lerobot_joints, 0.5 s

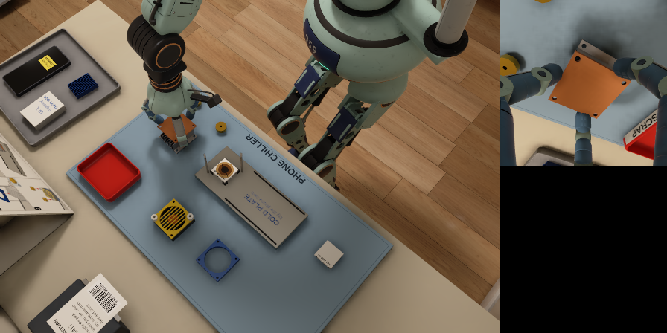R joints -7 32 105 -2 35 -7, 468 57 51, 0 0 -100, 96 27 0, 59, tips 0 -31 146, 35 20 146, -36 20 146. Torso joints 275. Base. Camera 602 598 888, -23 -40 -89, -86 51 -1
{"j1.pos": -6.7, "j2.pos": 31.9, "j3.pos": 105.3, "j4.pos": -1.7, "j5.pos": 35.1, "j6.pos": -7.4, "grip.pos": 42, "thumb_x.pos": 0.0, "thumb_y.pos": -31.2, "thumb_z.pos": 145.6, "index_x.pos": 35.3, "index_y.pos": 19.7, "index_z.pos": 146.5, "middle_x.pos": -36.2, "middle_y.pos": 20.4, "middle_z.pos": 146.0, "t1.pos": 275.2, "forward.pos": 0.0, "left.pos": 0.0, "turn_left.pos": 0.0}

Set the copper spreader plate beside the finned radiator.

{"j1.pos": -6.6, "j2.pos": 33.5, "j3.pos": 105.4, "j4.pos": -1.8, "j5.pos": 33.3, "j6.pos": -7.4, "grip.pos": 32, "thumb_x.pos": 0.0, "thumb_y.pos": -32.2, "thumb_z.pos": 145.5, "index_x.pos": 35.1, "index_y.pos": 19.1, "index_z.pos": 146.4, "middle_x.pos": -35.3, "middle_y.pos": 20.4, "middle_z.pos": 146.0, "t1.pos": 275.2, "forward.pos": 0.1, "left.pos": 0.0, "turn_left.pos": 0.0}
